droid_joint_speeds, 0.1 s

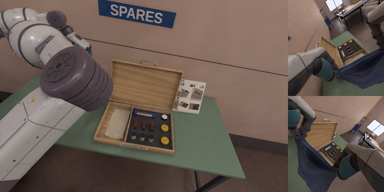R joints 152 18 -102 108 95 -105 130, 622 32 455, 0 0 -100, 66 -75 0, 0, tips 20 47 153, 30 59 154, 8 58 153. L joints 133 43 -91 84 113 -68 -17, 804 137 454, -2 0 -100, -52 86 1, 0, tips 21 -52 153, 30 -63 155, 5 -58 153. Torso joints 456. Base. Camera 296 -562 928, 67 31 -67, 52 -84 13

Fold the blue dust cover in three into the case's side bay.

[0.03, 0.30, -0.08, 0.09, -0.12, 0.00, -0.11, 1.00, 0.000, 0.000, 0.000, 0.000, 0.000, 0.000, 0.000, 0.000, 0.000, -0.05, -0.35, 0.06, -0.27, 0.01, 0.01, -0.06, 1.00, 0.000, 0.000, 0.000, 0.000, 0.000, 0.000, 0.000, 0.000, 0.000, 0.000, 0.000, 0.000, 0.00]
